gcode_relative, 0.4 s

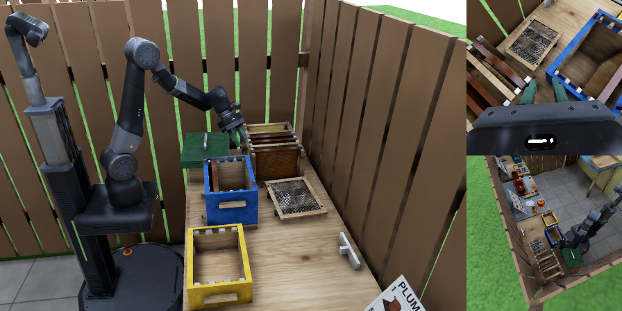R 557 125 240, 43 -41 -81, -68 -73 1, 32. Base. Camera 483 -1147 948, 3 85 -52, 100 -5 -3

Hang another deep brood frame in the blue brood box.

G91 G1 X53.7 Y78.6 Z-0.3 A0.3 B0.4 C20.3 S32.4
